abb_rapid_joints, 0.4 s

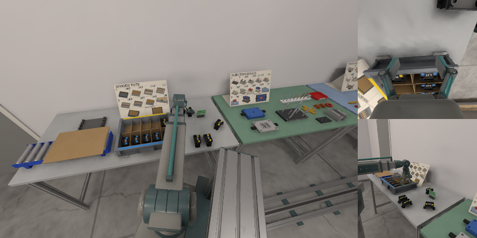R joints 75 93 40 39 0 -93 77, 190 -521 98, 1 0 -100, -46 89 0, 84. Torso joints 656. Base. Camera -19 93 799, 23 -67 -70, -95 -32 0
MoveAbsJ [75.1,93.1,40.4,39.5,0.3,-93.0,77.4], vmax, fine, tool0;
g_MoveTo 84.1;
Set_torso [656.0];
Set_base [0.0,0.0,0.0];

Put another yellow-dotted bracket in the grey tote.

MoveAbsJ [87.5,93.0,18.1,17.3,0.0,-93.3,67.5], vmax, fine, tool0;
